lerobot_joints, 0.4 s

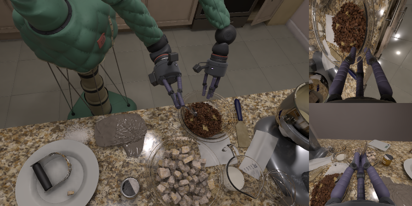R joints -3 17 82 56 56 -87 116, 583 -295 235, 57 -81 -10, -66 -53 53, 6. L joints -7 75 12 48 22 39 56, 693 -99 71, 10 -57 -82, -90 29 -31, 25. Torso joints 436. Camera 570 -606 734, -10 50 -86, 94 32 7
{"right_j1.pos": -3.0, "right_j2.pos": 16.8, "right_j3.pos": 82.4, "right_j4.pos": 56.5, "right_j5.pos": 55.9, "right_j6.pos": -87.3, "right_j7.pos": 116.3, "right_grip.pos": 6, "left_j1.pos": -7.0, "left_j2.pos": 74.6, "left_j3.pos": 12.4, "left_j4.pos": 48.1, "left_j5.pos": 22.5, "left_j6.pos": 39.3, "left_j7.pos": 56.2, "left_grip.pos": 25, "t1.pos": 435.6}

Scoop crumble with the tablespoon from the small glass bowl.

{"right_j1.pos": 1.7, "right_j2.pos": 27.5, "right_j3.pos": 82.1, "right_j4.pos": 49.9, "right_j5.pos": 48.5, "right_j6.pos": -88.7, "right_j7.pos": 119.6, "right_grip.pos": 0, "left_j1.pos": -7.1, "left_j2.pos": 74.7, "left_j3.pos": 12.4, "left_j4.pos": 48.1, "left_j5.pos": 21.9, "left_j6.pos": 39.2, "left_j7.pos": 56.5, "left_grip.pos": 1, "t1.pos": 435.5}
